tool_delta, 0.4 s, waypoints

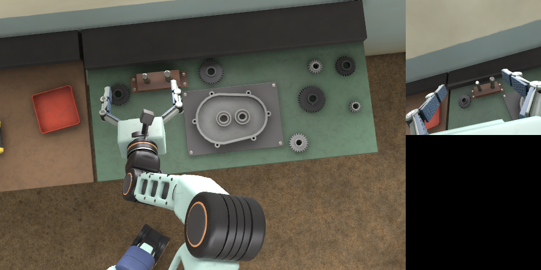R -151 1246 213, -9 57 82, 99 1 10, 138. Camera 1427, -1 100 8, 100 1 0

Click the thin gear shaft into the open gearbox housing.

R485501515500500500441
